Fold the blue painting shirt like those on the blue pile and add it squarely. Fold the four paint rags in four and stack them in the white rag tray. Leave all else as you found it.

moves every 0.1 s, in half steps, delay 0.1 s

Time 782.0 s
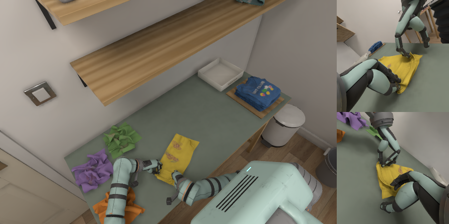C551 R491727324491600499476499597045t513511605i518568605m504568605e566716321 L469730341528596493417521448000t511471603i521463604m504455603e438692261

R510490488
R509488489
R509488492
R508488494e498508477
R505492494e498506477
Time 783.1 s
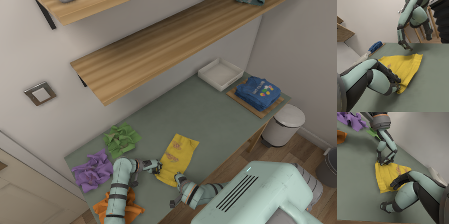C551 R494724321491600499476499597044t513511605i518567605m504568605e566719313 L469730341528596493417521448000t511471603i521463604m504455603e438692261

R495498506m500499500
R492498509501498496500t500508499i500495500m500498500
R490500512502498494500t500502500i500499500
R487502513502498494500t500499500
R488504514502496494500m500499500
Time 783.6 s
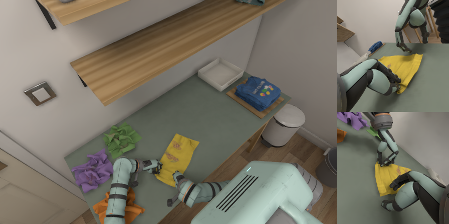C551 R492724324495600500475498597037t513516604i518564605m504566605e563718315 L469730341528596493417521448000t511471603i521463604m504455603e438692261

R488504514502496494500
R491506514502498494500
R493510512
R494514510e500488537
R498516506
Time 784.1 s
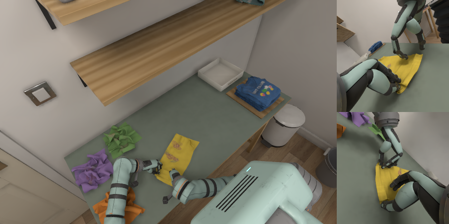C551 R489727327500600502472498596039t513513604i518565605m504565605e561715321 L469730341528596494417521448000t511471603i521463604m504455603e438692261

R500514503
R500510500 L503496497
R501508498
hold
hold
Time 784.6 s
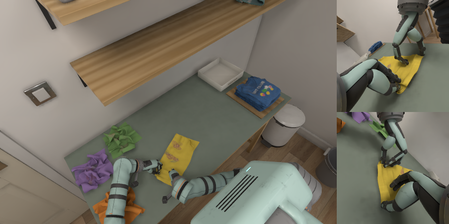C551 R488731328499600502472498596039t513513604i518565605m504565605e562714324 L469730340528596494417521448000t511471603i521463604m504455603e438692261

hold
R500502500t500505500i500495500m500495500
R500502503
R500502506
R500502506t500505500i500496500m500495500
R500502506t500505500i500496500
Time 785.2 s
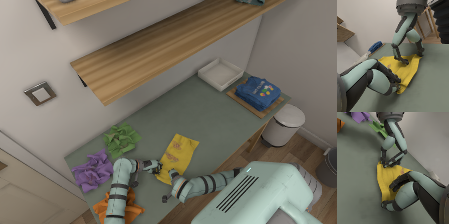C551 R488731329499600502472498596033t512515605i518561605m504561605e562714325 L469730340528596494417521448000t511471603i521463604m504455603e438692261

R500502506i500496500m500496500
R500502506t501506500i500496500m500496500
R499502507i500496500m500496500
R499502507t501507499i500496500m500496500
R500504506i500496500m500496500
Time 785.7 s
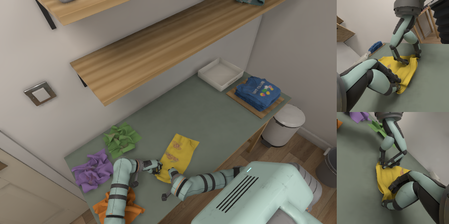C551 R487731331499600502472498596025t512517605i518554605m504554605e562713326 L469730340528596494417521448000t511471603i521463604m504455603e438692261

R500504506t500507499i500496500m500496500
R499502507t500506500i500496501m500496501
Rm500496500
Rt500505500i500497500m500496500
Rt500505500i500495500m500496500
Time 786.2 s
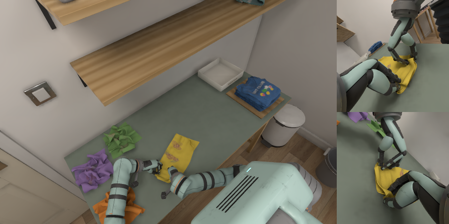C551 R487731332499600502472498596012t512523605i517547605m504548605e562713327 L469730340528596493417521448000t511471603i521463604m504455603e438692261

Rt500506500m500496500
Rt500506500i500495500m500496500
Rt500506499i500500499m500495500
Rt500507500i500500499m500495500
Ri500501499m500498500
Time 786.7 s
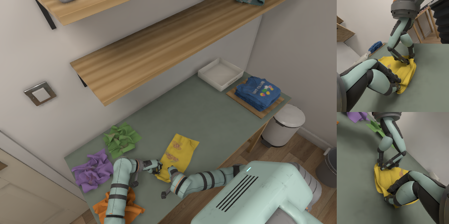C551 R487731333499600502473498596002t513529605i518544606m503543606e562713327 L469730340528596493417521448000t511471603i521463604m504455603e438692261

Rt500503499i500498499
Rt501509497i500491497m500496498
Rt501513496i499489496m500494498
Rt501515495i499489496
Rm501494498
R503498497 L503492500
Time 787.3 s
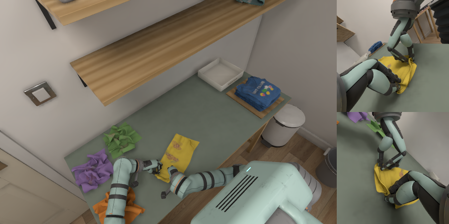C551 R487731333499600502472498596000t512528605i519541605m503542606e562713327 L469730340528596493417521448000t511471603i521463604m504455603e438692261

R504490498 L502486501
R503480500e496498499 L503478503
R504470501 L506474502
R504466501 L507474501
R503468503 L506474500
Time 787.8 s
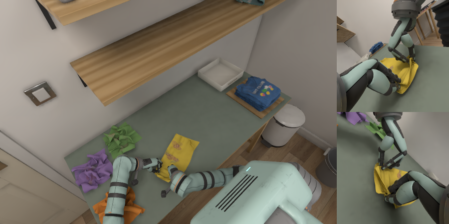C551 R488726333499600502472498596000t513528606i520540605m504542606e560714324 L470725341528596494417521448000t511471603i521463604m504455603e437690262

R502474501 L504478501
R503482500 L504484501
R503490500 L503490500
R503494500
hold
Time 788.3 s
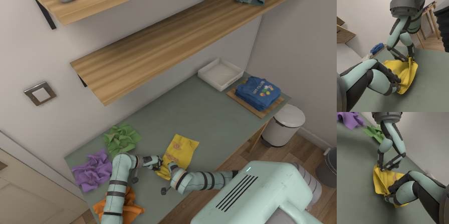C551 R488721334499600502472498596000t513528606i520540605m504542606e559714321 L470721342528596493417521448000t511471603i521463604m504455603e436689262

hold
hold
R503488503502498501500 L503488503500498500500
R508476506503496505500 L506476505500496503500
R511466512504494508500e509492526 L509464511500494506500
R513458516505494509500e511490530 L511454515500494506500
